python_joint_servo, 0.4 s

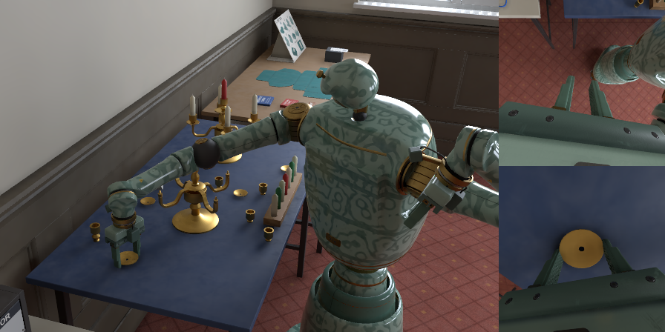R joints 86 26 -78 33 -132 97 52, 667 -345 12, 0 0 -100, -97 -26 0, 64. L joints 140 89 -80 118 -100 136 105, 334 352 383, 14 -41 -90, -94 -34 1, 26. Torso joints 232. Base. Camera 1234 883 985, -57 -69 -45, -78 63 3
right.servo_j([1.509, 0.447, -1.356, 0.575, -2.296, 1.685, 0.915])
right.gripper.move(0.064)
left.servo_j([2.441, 1.546, -1.395, 2.062, -1.747, 2.382, 1.832])
left.gripper.move(0.026)
torso.move(0.232)
base.move(0.000, 0.000, 0.000)

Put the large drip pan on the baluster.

right.servo_j([1.612, 0.637, -1.397, 0.948, -2.311, 1.871, 1.020])
right.gripper.move(0.054)
